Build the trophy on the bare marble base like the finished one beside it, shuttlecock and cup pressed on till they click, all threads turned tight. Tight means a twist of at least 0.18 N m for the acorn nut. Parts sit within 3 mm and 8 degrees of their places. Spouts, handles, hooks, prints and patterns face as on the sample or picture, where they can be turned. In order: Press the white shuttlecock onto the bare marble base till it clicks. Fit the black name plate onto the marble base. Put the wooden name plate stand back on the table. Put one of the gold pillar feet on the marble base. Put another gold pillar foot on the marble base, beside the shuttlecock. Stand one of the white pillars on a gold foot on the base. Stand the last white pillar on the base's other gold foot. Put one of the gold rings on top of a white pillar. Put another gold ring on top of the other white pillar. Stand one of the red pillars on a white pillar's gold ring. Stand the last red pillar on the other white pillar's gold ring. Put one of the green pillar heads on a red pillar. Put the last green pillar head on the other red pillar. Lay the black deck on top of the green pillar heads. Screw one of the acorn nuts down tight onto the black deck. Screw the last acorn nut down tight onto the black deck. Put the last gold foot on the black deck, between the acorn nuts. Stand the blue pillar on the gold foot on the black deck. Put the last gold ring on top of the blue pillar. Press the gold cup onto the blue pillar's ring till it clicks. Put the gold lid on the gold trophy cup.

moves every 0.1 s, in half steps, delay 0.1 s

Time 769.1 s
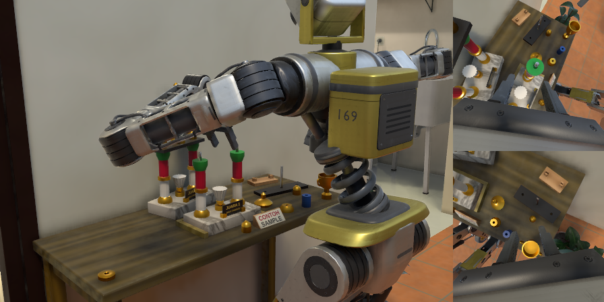C514 R563588638466594506516500599040e649526614 L497577587530582549585500448053e446554501

R450540526500468484532 L416482431492470502500
R452544525501468483500 L419490428492470502500
R453546524504466484500 L420496427492472502500
R456552520504466484500 L421502424492474502500
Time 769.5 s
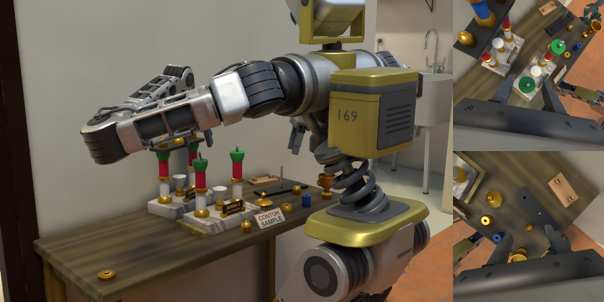C514 R552597644478597498492500600072e633543624 L480572573516585550595500468053e443548482

R458556516504466484500 L424506422491476501500
R464560510505468485500e436528513 L428510420491476501500
R470564504506468487500 L430514419493474500500
R477566500507470489500 L433518417494472501500
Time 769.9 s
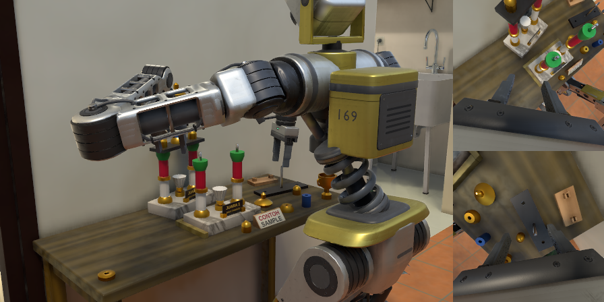C514 R543609647491599496467500594072e617551629 L463574556506588547599500487053e446540461

R481564495507472489500 L436520415494472501500
R488556496506480491500 L443522410496472500500
R493542497504488495500 L451522408496472500500
R499522498 L469522411497476499500e561430442
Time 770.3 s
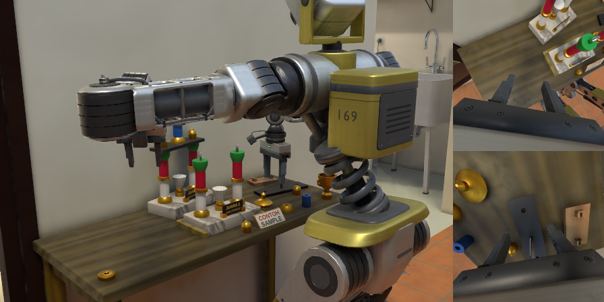C514 R539621647499600499450500586072e608557629 L451577540498590544600500505053e455527441

L488522418497480499500
L502516438497488499500
L513512459497494499500
R498500501 L510506482500498500500
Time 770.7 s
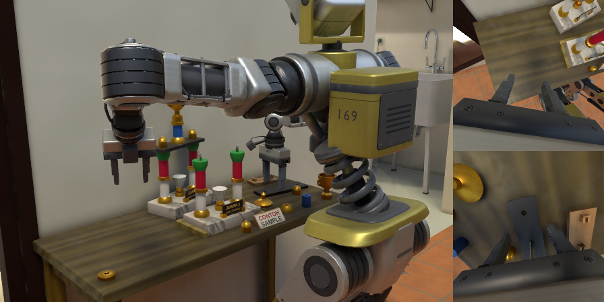C514 R539625647500600500447500585072e607558628 L445582522491590542598500522053e467513431

L503502493
hold
hold
R499508498
